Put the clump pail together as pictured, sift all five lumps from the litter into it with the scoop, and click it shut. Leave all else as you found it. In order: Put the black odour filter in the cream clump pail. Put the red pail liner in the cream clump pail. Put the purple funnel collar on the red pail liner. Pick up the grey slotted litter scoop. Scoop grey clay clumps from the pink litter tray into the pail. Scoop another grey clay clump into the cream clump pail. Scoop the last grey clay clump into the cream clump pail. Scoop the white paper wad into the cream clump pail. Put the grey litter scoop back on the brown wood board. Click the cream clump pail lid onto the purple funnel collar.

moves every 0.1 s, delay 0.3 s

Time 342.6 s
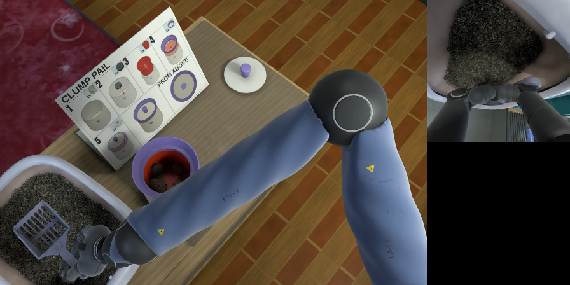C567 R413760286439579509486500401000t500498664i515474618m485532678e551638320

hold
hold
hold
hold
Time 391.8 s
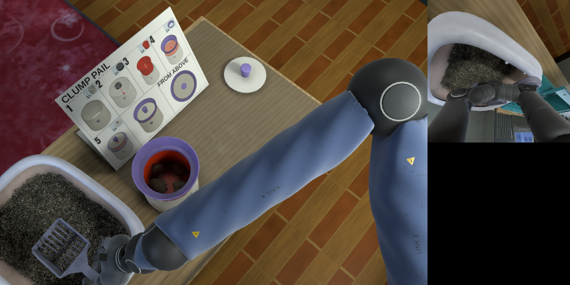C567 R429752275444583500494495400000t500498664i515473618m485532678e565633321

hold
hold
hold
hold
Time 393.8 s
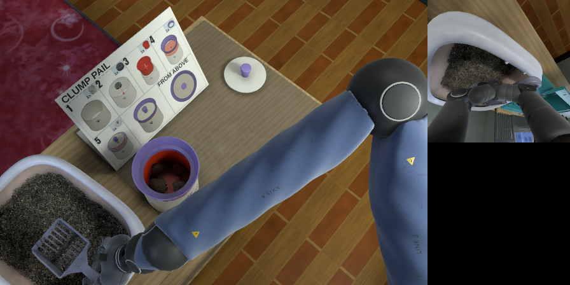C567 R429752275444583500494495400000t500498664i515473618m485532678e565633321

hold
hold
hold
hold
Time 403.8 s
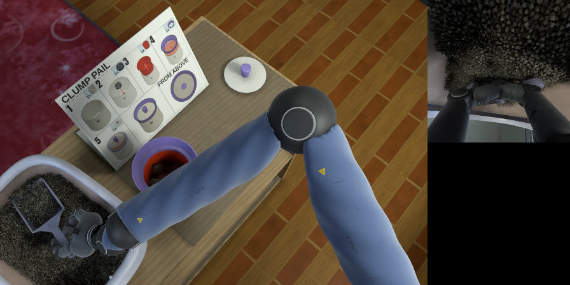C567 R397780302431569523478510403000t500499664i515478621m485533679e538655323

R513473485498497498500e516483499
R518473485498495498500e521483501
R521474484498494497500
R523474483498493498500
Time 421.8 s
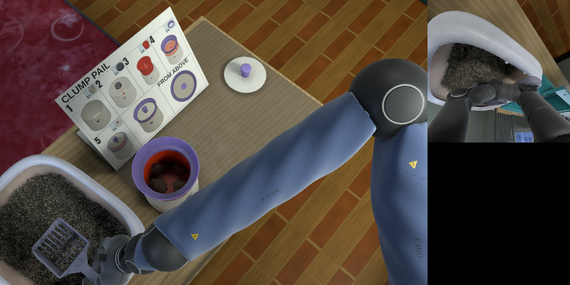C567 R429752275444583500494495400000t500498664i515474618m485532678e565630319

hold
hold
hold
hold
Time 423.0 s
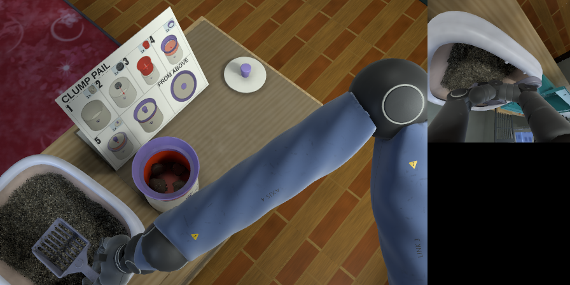C567 R429752275444583500494495400000t500498664i515474618m485532678e565630319

hold
hold
hold
hold
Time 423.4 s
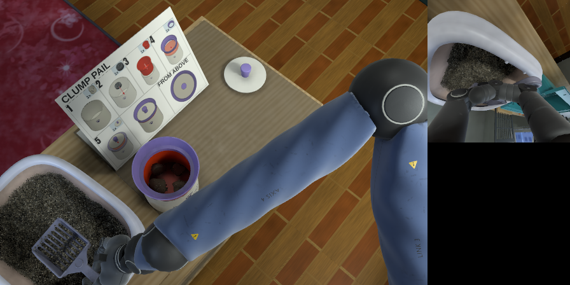C567 R429752275444583500494495400000t500498664i515474618m485532678e565630319

hold
hold
hold
hold
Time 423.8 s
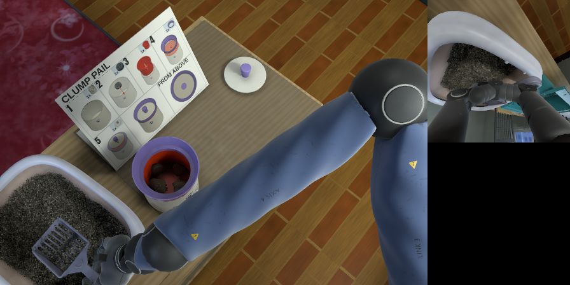C567 R429752275444583500494495400000t500498664i515474618m485532678e565630319

hold
hold
hold
hold
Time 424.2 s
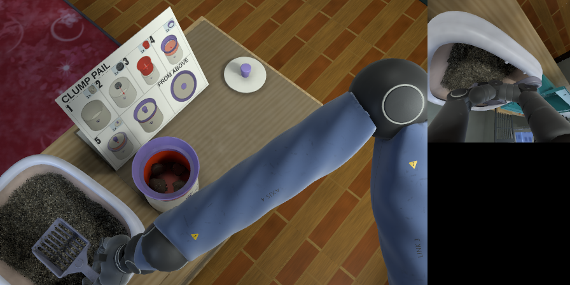C567 R429752275444583500494495400000t500498664i515474618m485532678e565630319

hold
hold
hold
hold
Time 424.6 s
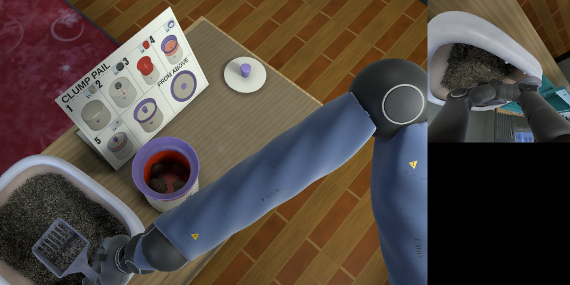C567 R429752275444583500494495400000t500498664i515474618m485532678e565630319

hold
hold
hold
hold
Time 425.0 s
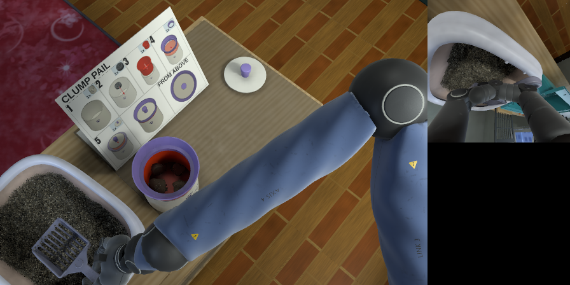C567 R429752275444583500494495400000t500498664i515474618m485532678e565630319

hold
hold
hold
hold
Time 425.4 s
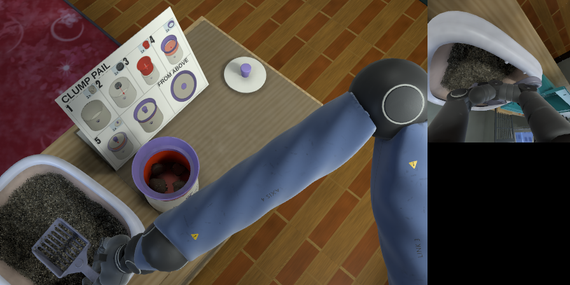C567 R429752275444583500494495400000t500498664i515474618m485532678e565630319

hold
hold
R494494507495503495500
R487489515490506491500
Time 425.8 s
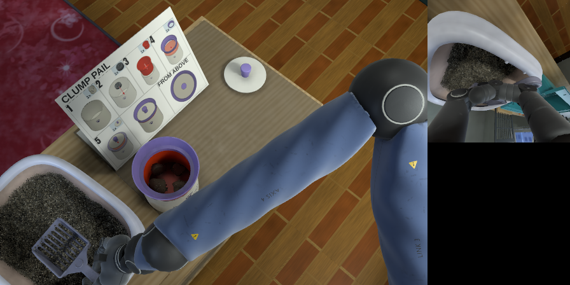C567 R429752275444583500494495400000t500498664i515474618m485532678e565630319

R483487519487507489500e491505501
R483487519487507488500
R484486519487507488500
R485486518487508488500
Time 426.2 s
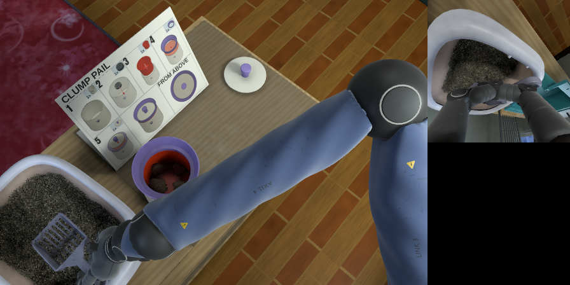C567 R426750279451587495488487402000t500498664i515474618m485532678e564631319

R485487519487508489500
R484487519488507489500
R484488518488507489500e474509495
R484488518488507488500
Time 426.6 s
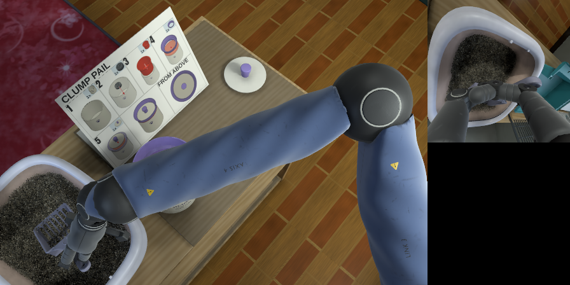C567 R419744289466592480471470409000t500498664i515474618m485532678e557634319

R484487518488507489500
R485488519488507489500
R486491518488507489500
R486494516490507490500
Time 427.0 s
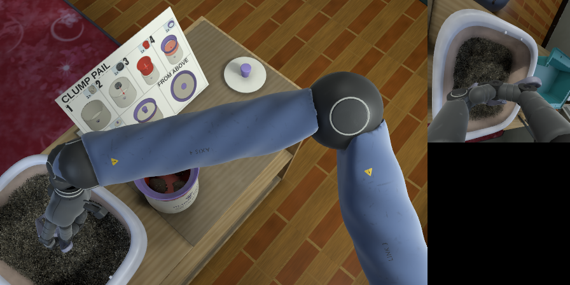C567 R414740296477592467459461418000t500498664i515474618m485532678e549636317

R488505510493505493500
R491516505497503497500
R495526502501501500500
R497531499504501502500
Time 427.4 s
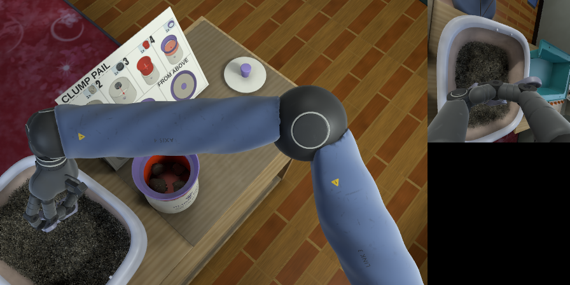C567 R408737303486588454445455430000t500498664i515474618m485532678e536641315

R498529496507501504500e501510507
R498526494508500505500
R498522494509500505500
R498524494509500505500
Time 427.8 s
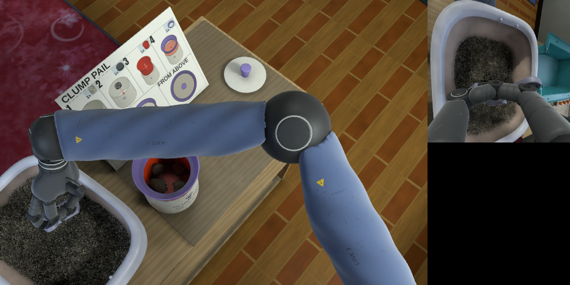C567 R406749304486589456443456430000t500498664i515474618m485532678e532648316

R497523494510501506500
R497523493511501507500
R496523492513500507500
R494522492514500508500e497500498
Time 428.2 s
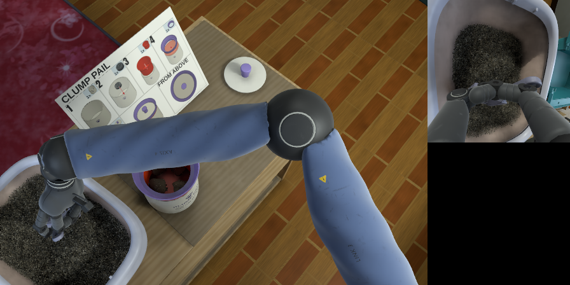C567 R405761302479593469447462424000t500498664i515474618m485532678e535650319

R491520493514500508500e495500497
R490517495513501508500e492501496
R491515497513501508500e492501496
R492513497514500508500e492500495
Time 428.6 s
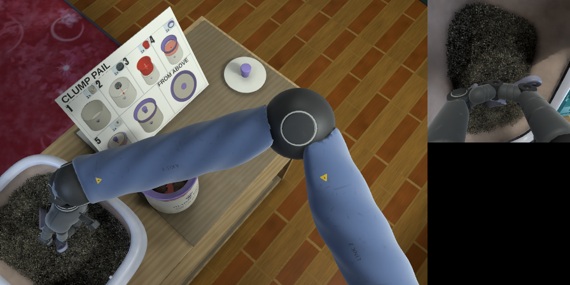C567 R402770300469594487450472418000t500498664i515474618m485532678e534650319

R496510495515500508500e493497494
R498508494516500509500e492495492
R499509495516500510500e491496492
R498511496516500510500i500501501
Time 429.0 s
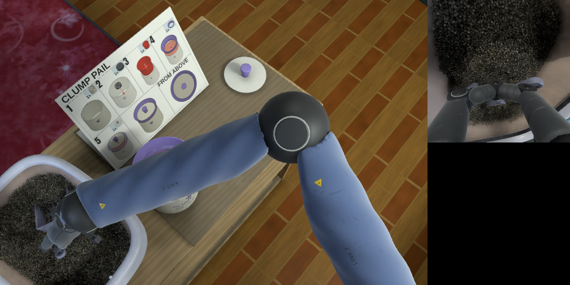C567 R399776300459591505452483414000t500499663i515474619m485532678e531649316

R498512497517501510500i500502501
R497511497517501509500i500503502
R496507500517500509500i500503502e483513495
R494500502516500509500i500503502e487519502
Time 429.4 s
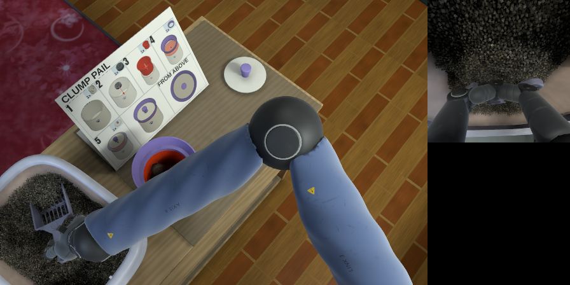C567 R398780299449583523454495411000t500499663i515474619m485532678e528647313

R495490497510500506500i500501501e492511500
R494480490
R495475485
R498473484499498499500
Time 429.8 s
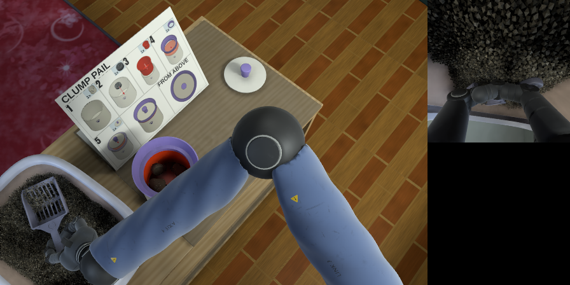C567 R396782300440569540454510412000t500499663i515477620m485532678e522651311

R507475486498494499500e518485504
R517476489498490498500
R524475490498486498500
R527476490498484498500
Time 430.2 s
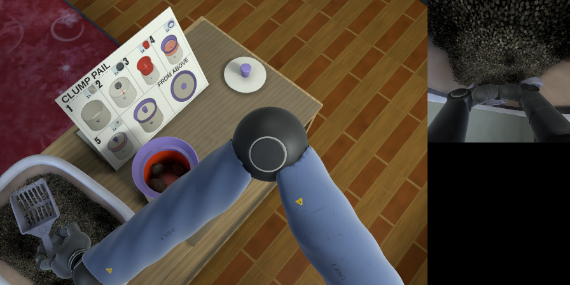C567 R395771294438569537457510410000t500498664i515477620m485532678e524645309

R528476490497483498500e551492523
R528477490497484498500e550493521
R528479488498486498500e545494517
R529482485498488498500e539495513
